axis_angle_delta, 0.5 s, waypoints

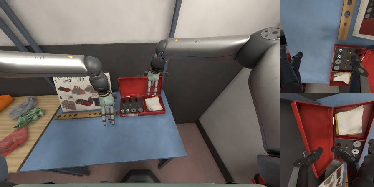R 688 -70 234, 39 11 -91, -91 -8 -40, 20, tips 0 -20 145, 23 102 129, 0 18 146, -23 103 129. L 483 180 176, 1 -4 -100, 100 8 1, 126, tips 0 76 145, 23 -102 129, 0 -74 146, -23 -102 129. Base. Head 0 45. Camera 138 1 669, 70 0 -71, 0 -100 0

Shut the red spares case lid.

right position: 0.3 3.0 2.1; rotation: -0.48 -0.83 -0.26 2.6; gripper: 2.1; thumb: 0.0 -0.1 0.0; index: 0.0 0.0 0.1; middle: 0.0 0.1 0.0; ring: 0.0 0.0 0.0
left position: -4.8 6.2 0.4; rotation: 0.96 0.27 0.00 1.7; thumb: 0.0 0.0 0.0; index: 0.0 0.0 0.0; middle: 0.0 0.0 0.0; ring: 0.0 0.0 0.0
base: 0.0 0.0 0.0
